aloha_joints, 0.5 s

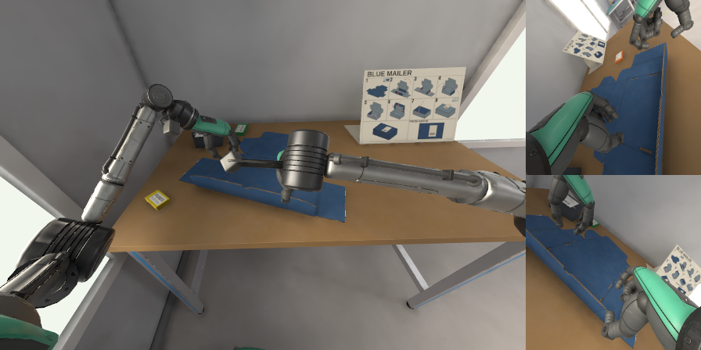R joints 92 27 -82 121 40 -94 84, 472 28 116, 17 2 -98, 98 8 18, 28, tips 16 17 106, 16 77 108, 6 44 74, -10 40 66, -22 39 60. L joints 53 36 -15 93 71 -89 -36, 576 218 118, 12 -5 -99, -50 86 -11, 26, tips 15 -27 125, 21 -67 126, 4 -67 126, -12 -68 122, -28 -70 109. Torso joints 221. Base. Camera 155 17 419, 74 15 -65, 18 -98 -3
[0.923, 0.628, -0.262, 1.621, 1.244, -1.559, -0.621, 0.27, 0.015, -0.027, 0.125, 0.021, -0.067, 0.126, 0.004, -0.067, 0.126, -0.012, -0.068, 0.122, -0.028, -0.070, 0.109, 1.601, 0.466, -1.425, 2.106, 0.698, -1.638, 1.457, 0.29, 0.016, 0.017, 0.106, 0.016, 0.077, 0.108, 0.006, 0.044, 0.074, -0.010, 0.040, 0.066, -0.022, 0.039, 0.060, 0.221, 0.000, 0.000, 0.000]

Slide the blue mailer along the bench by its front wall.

[0.680, 0.723, -0.130, 1.961, 1.092, -1.476, -0.184, 0.27, 0.015, -0.026, 0.125, 0.021, -0.067, 0.126, 0.004, -0.067, 0.125, -0.012, -0.069, 0.122, -0.028, -0.070, 0.109, 1.594, 0.431, -1.436, 2.074, 0.681, -1.635, 1.464, 0.29, 0.016, 0.017, 0.106, 0.016, 0.076, 0.108, 0.006, 0.044, 0.074, -0.010, 0.040, 0.066, -0.021, 0.040, 0.060, 0.221, 0.000, 0.000, 0.000]
